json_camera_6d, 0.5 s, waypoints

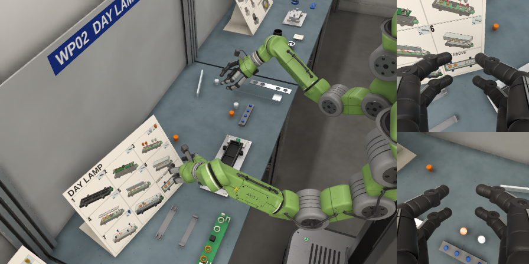R 116 -218 1498, -73 46 50, -1 -74 68, 35, tips 18 -25 146, 18 25 146, -18 25 146, -18 -25 146. L -59 119 1202, -42 0 91, 80 -47 37, 29, tips 18 23 147, 18 -23 147, -18 -23 147, -18 23 146. Base. Camera 1172, -5 -68 -74
{"right": {"position": [0.116, -0.218, 1.498], "rotation": [-0.680, -0.490, -0.545, -0.009, -0.738, 0.675], "gripper": 0.035, "thumb": [0.018, -0.025, 0.146], "index": [0.018, 0.025, 0.146], "middle": [-0.018, 0.025, 0.146], "ring": [-0.018, -0.025, 0.146]}, "left": {"position": [-0.059, 0.119, 1.202], "rotation": [-0.426, -0.882, -0.200, 0.799, -0.471, 0.375], "gripper": 0.029, "thumb": [0.018, 0.023, 0.147], "index": [0.018, -0.023, 0.147], "middle": [-0.018, -0.023, 0.147], "ring": [-0.018, 0.023, 0.146]}, "base": [0.000, 0.000, 0.000]}

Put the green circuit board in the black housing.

{"right": {"position": [0.120, -0.220, 1.498], "rotation": [-0.678, -0.492, -0.546, -0.008, -0.737, 0.675], "gripper": 0.035, "thumb": [0.018, -0.026, 0.146], "index": [0.018, 0.026, 0.147], "middle": [-0.018, 0.026, 0.147], "ring": [-0.018, -0.025, 0.147]}, "left": {"position": [-0.055, 0.116, 1.201], "rotation": [-0.425, -0.883, -0.201, 0.798, -0.470, 0.376], "gripper": 0.030, "thumb": [0.018, 0.023, 0.147], "index": [0.018, -0.023, 0.147], "middle": [-0.018, -0.023, 0.147], "ring": [-0.018, 0.023, 0.147]}, "base": [-0.030, -0.051, 0.231]}
